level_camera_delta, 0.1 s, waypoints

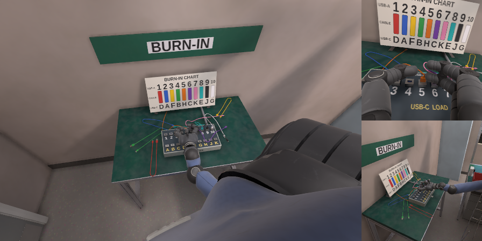R 29 844 647, -10 32 94, 99 -7 13, 17, tips 0 -20 158, 15 19 160, -15 19 160. Base. Head -35 50. Camera 953, 0 77 64, 100 0 0

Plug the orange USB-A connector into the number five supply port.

R498501502500500500501t500500500i500500500m500499500 B500500500 E501500
